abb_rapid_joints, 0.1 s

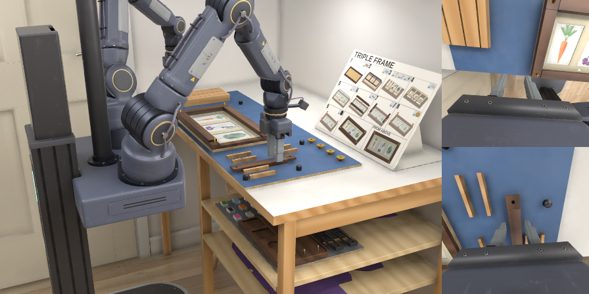R joints -16 39 -6 105 -24 42 30, 450 -128 37, 0 0 -100, 0 -100 0, 39. L joints 16 10 -21 106 -15 53 -28, 341 450 122, 0 0 -100, 0 -100 0, 39. Torso joints 474. Camera -257 -1450 653, 35 86 -37, 92 -38 -3
T_ROB_R: MoveAbsJ [-16.4,39.4,-6.2,105.0,-23.7,42.2,29.9], vmax, fine, tool0;
T_ROB_R: g_MoveTo 39.3;
T_ROB_L: MoveAbsJ [16.0,10.4,-21.0,105.8,-15.3,53.3,-28.1], vmax, fine, tool0;
T_ROB_L: g_MoveTo 39.0;
Set_torso [474.3];

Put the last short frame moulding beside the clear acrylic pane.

T_ROB_R: MoveAbsJ [-16.1,41.2,-6.6,105.1,-24.1,40.3,30.1], vmax, fine, tool0;
